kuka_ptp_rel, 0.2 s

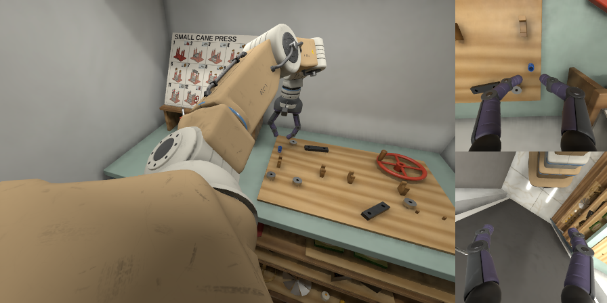R joints 161 17 -126 96 -77 61 65, 347 -215 298, 0 0 -100, 0 100 0, 126, tips 0 -74 146, 0 74 147. L joints -51 131 3 43 -62 56 51, 356 680 90, 0 0 -100, -86 50 0, 29, tips 0 23 146, 0 -23 147. Torso joints 395. Base. Head 80 36. Camera 48 89 479, 14 79 -59, 99 -17 0

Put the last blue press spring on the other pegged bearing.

R: PTP_REL {A1 -0.03, A2 -0.01, A3 -0.05, A4 -0.05, A5 0.01, A6 0.00, A7 -0.05}
L: PTP_REL {A1 -0.86, A2 -0.35, A3 0.76, A4 0.02, A5 0.65, A6 -0.50, A7 0.74}
L: GRIP(28.7)
